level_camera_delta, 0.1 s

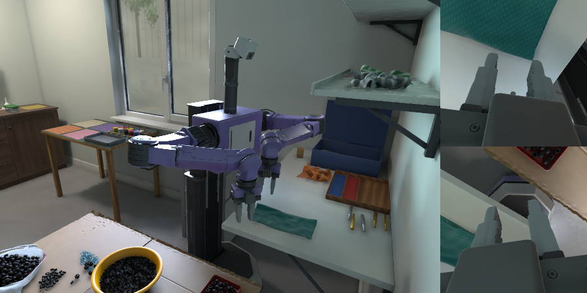R 95 539 801, 0 100 0, -96 0 -27, 33. L 208 544 1011, 0 100 0, -95 0 32, 36. Base. Camera 651, 1 33 94, 100 -2 0

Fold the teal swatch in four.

R500500500 L487501517500518500500 B500500500
